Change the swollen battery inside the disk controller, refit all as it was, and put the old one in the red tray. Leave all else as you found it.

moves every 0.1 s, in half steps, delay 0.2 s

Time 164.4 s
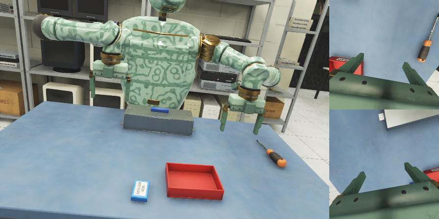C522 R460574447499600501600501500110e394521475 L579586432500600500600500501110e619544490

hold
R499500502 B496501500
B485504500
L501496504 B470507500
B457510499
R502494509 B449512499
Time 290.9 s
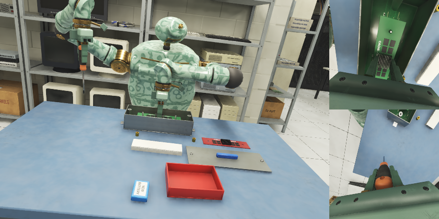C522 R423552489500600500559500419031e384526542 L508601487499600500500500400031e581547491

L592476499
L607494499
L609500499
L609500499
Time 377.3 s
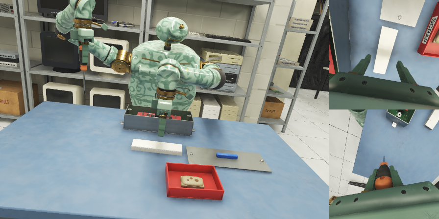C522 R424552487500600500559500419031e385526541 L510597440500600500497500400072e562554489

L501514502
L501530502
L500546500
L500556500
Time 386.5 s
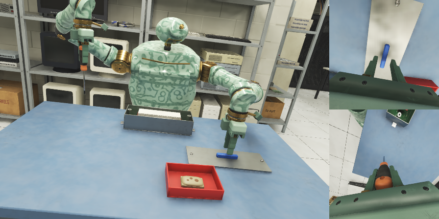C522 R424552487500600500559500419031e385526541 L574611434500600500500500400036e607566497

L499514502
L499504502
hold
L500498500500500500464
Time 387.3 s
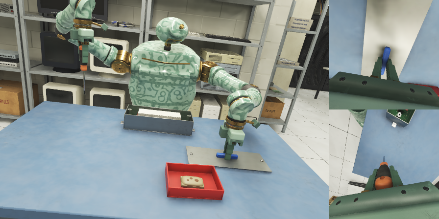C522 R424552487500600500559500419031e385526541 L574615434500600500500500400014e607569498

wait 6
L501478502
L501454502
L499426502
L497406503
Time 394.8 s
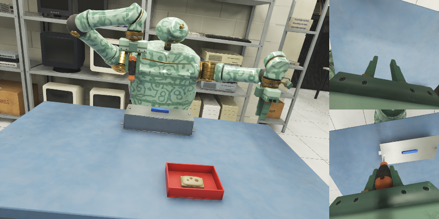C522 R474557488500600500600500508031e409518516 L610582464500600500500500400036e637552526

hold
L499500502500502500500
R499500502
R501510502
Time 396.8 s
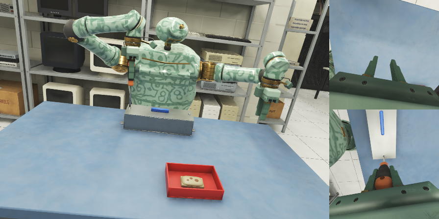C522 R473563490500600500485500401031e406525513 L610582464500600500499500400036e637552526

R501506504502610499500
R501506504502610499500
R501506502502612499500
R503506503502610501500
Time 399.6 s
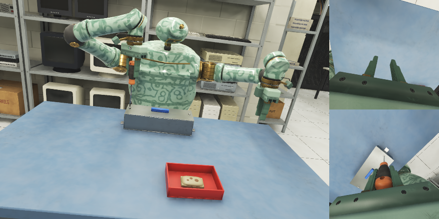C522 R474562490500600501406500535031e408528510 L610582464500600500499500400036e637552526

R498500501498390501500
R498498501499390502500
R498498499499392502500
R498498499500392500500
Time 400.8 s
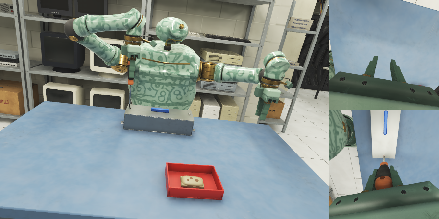C522 R473562489500600500546500411031e407522515 L610582464500600500499500400036e637552526

R502498501499390502500
R502500501500398500500
R502506501500438500500
R502512501500486500500
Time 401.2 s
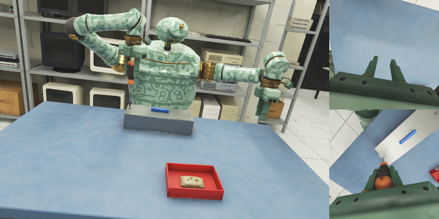C522 R473562489500600500596500472031e407521515 L610582464500600500499500400036e637552526

R499508502500542500500
R497502503500588500500
R497502503500606500500
R497502503501610498500
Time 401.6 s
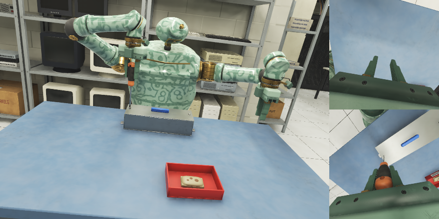C522 R473563489500600500586500449031e407522514 L610582464500600500499500400036e637552526

R497502503501612498500
R497502503500612500500
R499502504502612501500
R499502504502610501500
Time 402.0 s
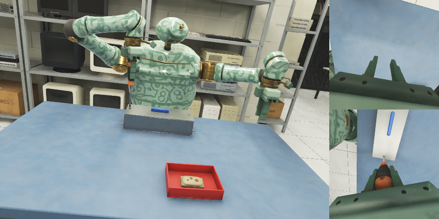C522 R473563489500600500510500401031e406524514 L610582464500600500499500400036e637552526

R499502504501610498500
R501502504501612498500
R501502504502612501500
R501502504502612501500
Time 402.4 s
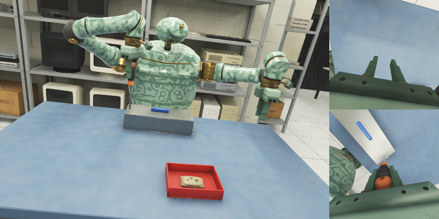C522 R473563490500600500441500419031e406526513 L610582464500600500499500400036e637552526

R501502502502610501500
R501502502502612499500
R501502502501612498500
R503502503502610501500
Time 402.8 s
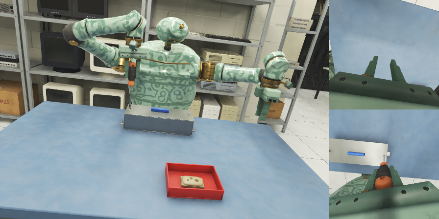C522 R474563490500600500400500500031e407528511 L610582464500600500499500400036e637552526

R504502501502612501500e504506493
R502502501502612499500
R501502498502610499500
R501502498502612499500
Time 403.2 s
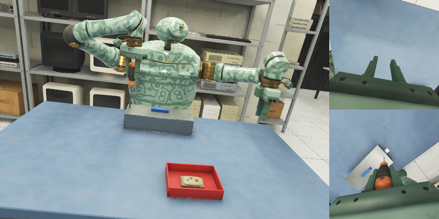C522 R474563490500600500425500567031e408529509 L610582464500600500499500400036e637552526

R501502498502612499500
R500502500501604498500
R500502500500564500500
R500502500500524500500
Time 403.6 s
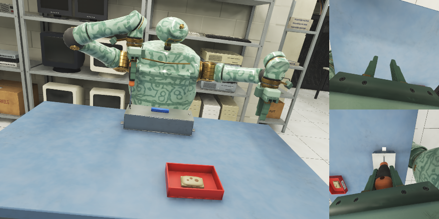C522 R474563490500600500497500600031e408532507 L610582464500600500499500400036e637552526

hold
hold
R499494502500484500500
R499488502500464500500
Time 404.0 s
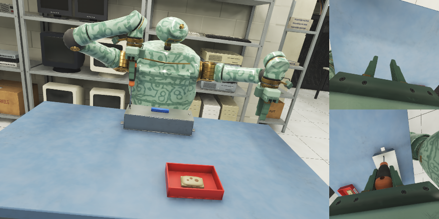C522 R474563489500600500507500600031e408532507 L610582464500600500499500400036e637552526

R499490504500434500500
R499496504500406500500
R499498504499394502500
R497498503498390501500
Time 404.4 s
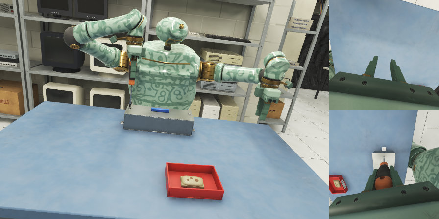C522 R474562490500600500460500591031e408530509 L610582464500600500499500400036e637552526

R496498505498390499500
R497498503500392500500
R498498501499392502500
R498498501499392502500
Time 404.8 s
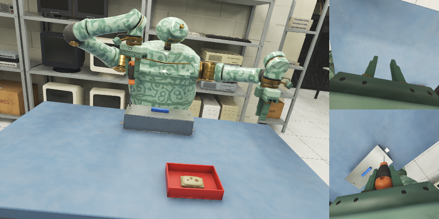C522 R474562490500600500405500531031e407527511 L610582464500600500499500400036e637552526

R498498501498390499500
R498498501498390499500
R496498501499390502500
R496498499499392502500
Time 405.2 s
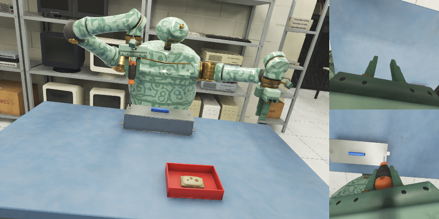C522 R473562490500600500413500450031e407525513 L610582464500600500499500400036e637552526

R499498498500392500500
R499500498500390500500
R499498498500390500500
R501498498499392502500
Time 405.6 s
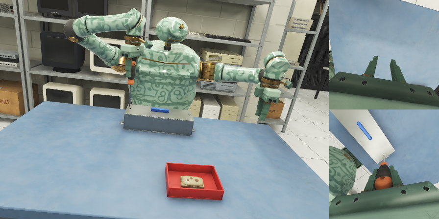C522 R473562490500600500479500402031e407523514 L610582464500600500499500400036e637552526

R500500500498392501500
R500498500498390499500
R501498498500390500500
R502498499499392502500
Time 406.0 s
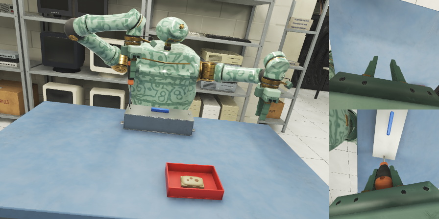C522 R473562489500600500558499419031e406522515 L610582464500600500499500400036e637552526

R504500499499390502500
R504500501499398502500
R502506501500438500500
R499510502500486500500
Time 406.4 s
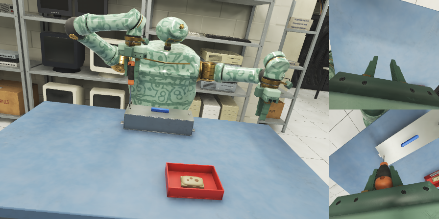C522 R473562489500600500600500491031e407521515 L610582464500600500499500400036e637552526

R498508501500542500500
R498502501500588500500
R497502503500606500500
R495502503500610500500
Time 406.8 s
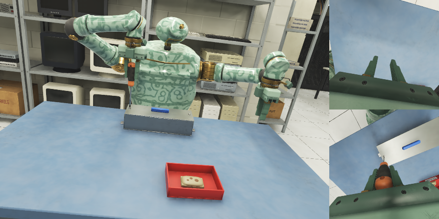C522 R473563489500600500593500463031e407522515 L610582464500600500499500400036e637552526

R497502503500612500500
R497502503500612500500
R497502503500610500500
R497502503501612498500
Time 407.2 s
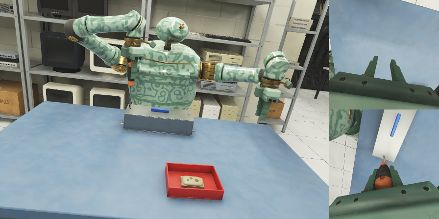C522 R473563489500600500525500403031e406524514 L610582464500600500499500400036e637552526

R499502504502612501500
R501502504502612501500
R501502504500612500500
R501502504500612500500
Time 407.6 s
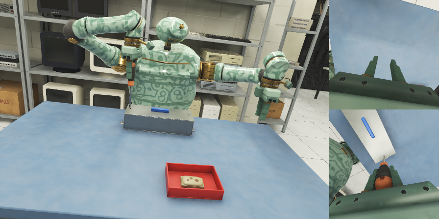C522 R473563490500600500454500411031e406525513 L610582464500600500499500400036e637552526

R501502504502610499500
R501502502502610501500
R501502502502610501500
R501502502502612501500
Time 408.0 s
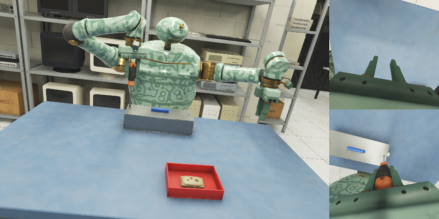C522 R473563490500600500403500475031e407527511 L610582464500600500499500400036e637552526

R502502501502612501500e504504495
R502502501502612501500
R502502501500610500500
R502502501500610500500
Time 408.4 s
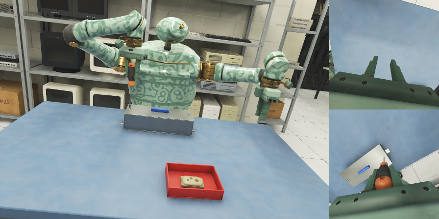C522 R474563490500600500417500555031e407529510 L610582464500600500499500400036e637552526

R501502498502612499500
R501502498502604499500
R500502500500564500500
R499502502500524500500
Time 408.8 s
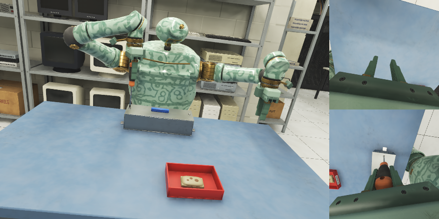C522 R475563490500600500482500598031e408531508 L610582464500600500499500400036e637552526

hold
hold
R499494502502484501500
R499488502502464501500
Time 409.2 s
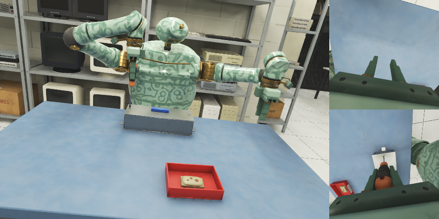C522 R475563490500600500493500600031e408531508 L610582464500600500499500400036e637552526

R499490504500432500500
R499496504498406499500
R497498503498394499500
R497498503499390502500
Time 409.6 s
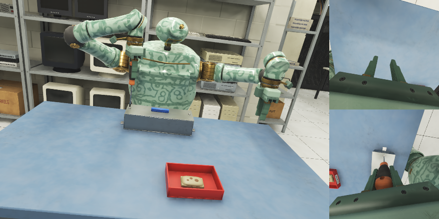C522 R474562490500600500447500585031e408529509 L610582464500600500499500400036e637552526

R497498503499390502500
R497498503500392500500
R497498503500392500500
R496498501498390499500
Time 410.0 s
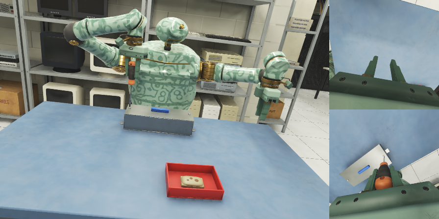C522 R474562490500600501401500517031e407526511 L610582464500600500499500400036e637552526

R496498501498390499500
R496498499498392501500
R498498499499392502500
R498498499499390502500
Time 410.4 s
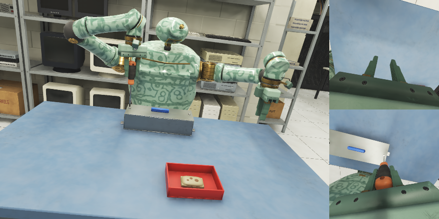C522 R473562490500600500428500431031e406525513 L610582464500600500499500400036e637552526

R499500498500390500500
R499498498500392500500
R499498498500392500500
R501498498499390502500
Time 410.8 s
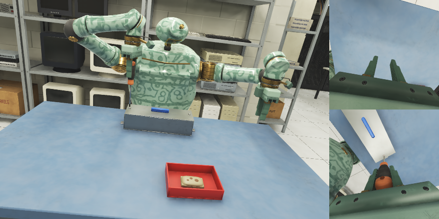C522 R473562489500600500503500400031e406523514 L610582464500600500499500400036e637552526

R502498499498390501500
R502498499498390499500
R502500499500390500500
R502500501499392502500
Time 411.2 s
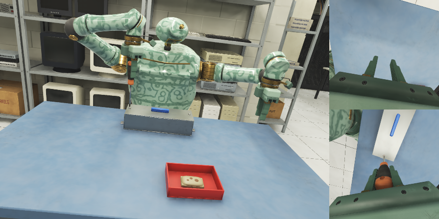C522 R473562489500600499570499428031e407522515 L610582464500600500499500400036e637552526

R502498501499392502500
R504498501499398502500
R502506501500436500500
R500512500500486500500
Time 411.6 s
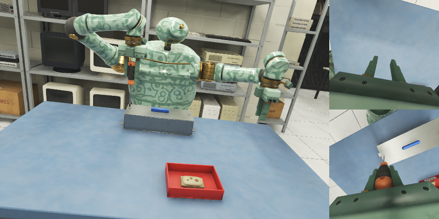C522 R474562489500600500600500501031e407521515 L610582464500600500499500400036e637552526

R498508501500544500500
R498502501500588500500
R495502503500606500500
R495502503500608500500
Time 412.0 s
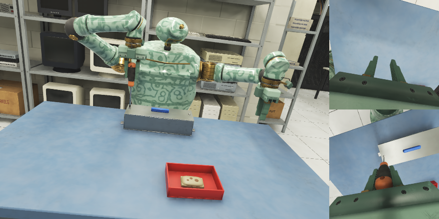C522 R473563489500600500597500476031e407522515 L610582464500600500499500400036e637552526

R497502503500610500500
R497502503500612500500
R497502503500612500500
R497502503500610500500
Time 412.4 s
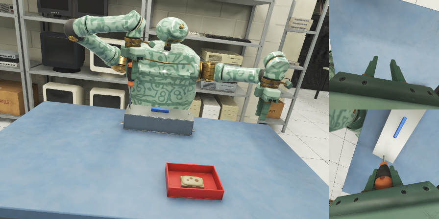C522 R473563489500600500548500412031e406523514 L610582464500600500499500400036e637552526

R499502504500610500500
R499502504500610500500
R499502504500610500500
R501502504500610500500
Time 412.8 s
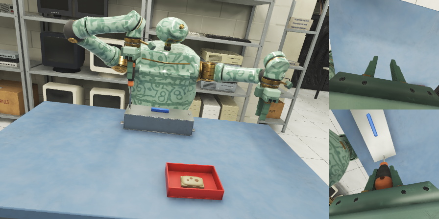C522 R473563490500600500467500406031e406525513 L610582464500600500499500400036e637552526

R501502504500610500500e501504496
R501502502502612501500
R501502502502612499500
R501502502500610500500
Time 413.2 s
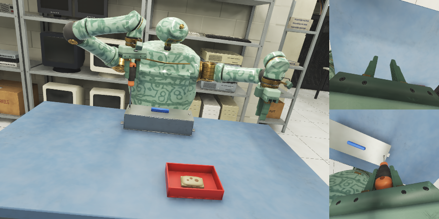C522 R473563490500600500408500461031e406526512 L610582464500600500499500400036e637552526

R501502502500610500500
R502502501502610501500
R502502499502610501500
R502502499502612501500
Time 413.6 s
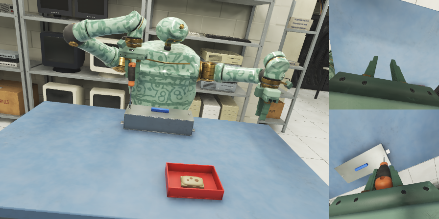C522 R474564490500600500414500551031e407529510 L610582464500600500499500400036e637552526

R500502500501610498500
R500502500501602498500
R500502500502564501500
R500502500502522501500
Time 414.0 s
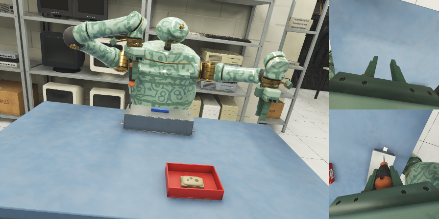C522 R474564490500600500474500597031e408531508 L610582464500600500499500400036e637552526

hold
hold
R499494502500484500500
R499488502500464500500
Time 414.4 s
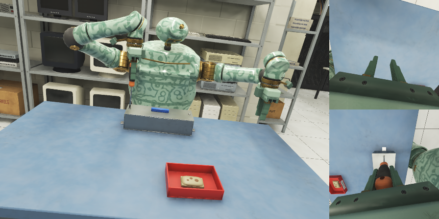C522 R474564490500600500478500598031e408531508 L610582464500600500499500400036e637552526

R499490504500432500500
R498496506499404502500
R496498505499394502500
R497498503498392499500
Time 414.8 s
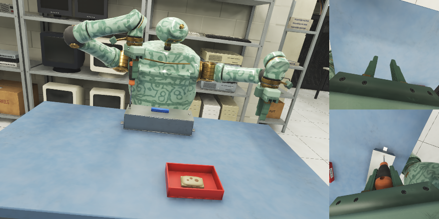C522 R474562490500600500434500575031e408529509 L610582464500600500499500400036e637552526

R497498503498392499500
R498498501499392502500
R498498501499392502500
R496498499500392500500
